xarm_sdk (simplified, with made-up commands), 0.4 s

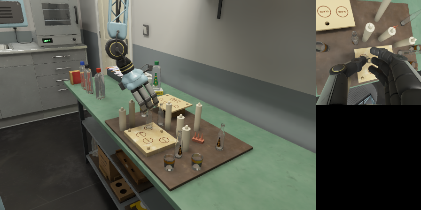R 538 -293 151, 29 -37 -89, -52 -84 18, 10, tips 0 -17 175, 30 13 177, 0 17 179, -30 12 177. Base. Camera -188 -835 550, 76 51 -40, 57 -82 2
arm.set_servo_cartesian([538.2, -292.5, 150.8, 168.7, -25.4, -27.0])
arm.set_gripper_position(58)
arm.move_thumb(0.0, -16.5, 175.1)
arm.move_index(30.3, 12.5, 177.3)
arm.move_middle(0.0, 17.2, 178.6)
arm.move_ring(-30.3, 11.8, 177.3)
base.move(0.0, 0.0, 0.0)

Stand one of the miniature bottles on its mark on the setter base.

arm.set_servo_cartesian([538.3, -292.6, 144.7, 168.7, -25.4, -27.0])
arm.set_gripper_position(0)
arm.move_thumb(0.0, -13.1, 174.3)
arm.move_index(30.3, 12.4, 177.3)
arm.move_middle(0.0, 11.4, 176.6)
arm.move_ring(-30.3, 12.4, 177.3)
